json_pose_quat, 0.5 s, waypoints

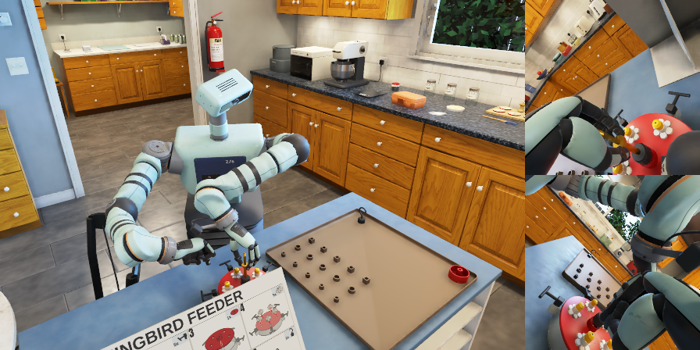R 595 -34 125, -14 41 -90, -29 85 43, 0, tips 18 37 67, 15 40 105, 5 37 63. L 597 65 115, 3 2 -100, -49 -87 -3, 11, tips 12 -26 104, 20 -50 105, 5 -49 105. Base. Camera 1341 47 752, -89 8 -45, 9 100 -1
{"right": {"position": [0.595, -0.034, 0.125], "rotation": [0.039, 0.161, -0.962, -0.217], "gripper": 0.000, "thumb": [0.018, 0.037, 0.067], "index": [0.015, 0.040, 0.105], "middle": [0.005, 0.037, 0.063]}, "left": {"position": [0.597, 0.065, 0.115], "rotation": [0.013, -0.967, 0.252, -0.015], "gripper": 0.011, "thumb": [0.012, -0.026, 0.104], "index": [0.020, -0.050, 0.105], "middle": [0.005, -0.049, 0.105]}, "base": [0.000, 0.000, 0.000]}

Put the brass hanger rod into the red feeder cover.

{"right": {"position": [0.598, -0.025, 0.072], "rotation": [0.039, 0.170, -0.961, -0.214]}, "left": {"position": [0.597, 0.063, 0.114], "rotation": [0.018, -0.967, 0.254, -0.014], "gripper": 0.000, "thumb": [0.014, -0.038, 0.102], "index": [0.019, -0.044, 0.103], "middle": [0.005, -0.045, 0.103]}}
